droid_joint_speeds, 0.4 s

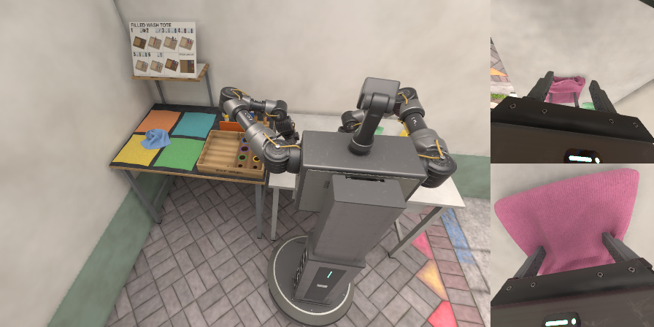R joints 94 5 -125 99 -55 -2 85, 469 -74 803, 1 0 -100, -99 -13 -1, 108. L joints 99 43 -110 135 -55 -17 87, 429 178 920, 21 -33 -92, 98 6 21, 69. Torso joints 726. Base. Camera -543 241 1855, 65 15 -74, 17 -98 -6

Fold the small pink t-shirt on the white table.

[-0.01, 0.09, 0.01, 0.21, -0.02, -0.12, -0.65, 0.02, -0.01, 0.00, 0.00, 0.00, 0.00, 0.00, -0.01, 0.37, 0.002, 0.000, 0.000, 0.000]
